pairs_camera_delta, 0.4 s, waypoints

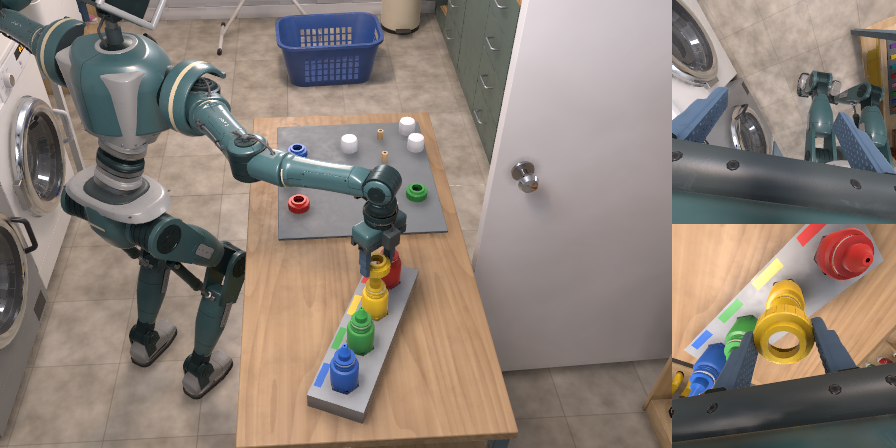R 85 82 1423, -1 75 66, 75 -43 50, 56. L -709 -607 2043, 1 73 68, 85 35 -38, 110. Base. Camera 2017, 0 -73 -68

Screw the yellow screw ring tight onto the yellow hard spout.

R: position x=+0 y=+15 z=+14 rotation rx=-0.1 ry=+0.1 rz=+0.0 grip=-10 | L: position x=+0 y=+0 z=+1 rotation rx=-0.3 ry=-0.1 rz=+0.1 | base forward=+0 left=+0 turn_left=+0.0
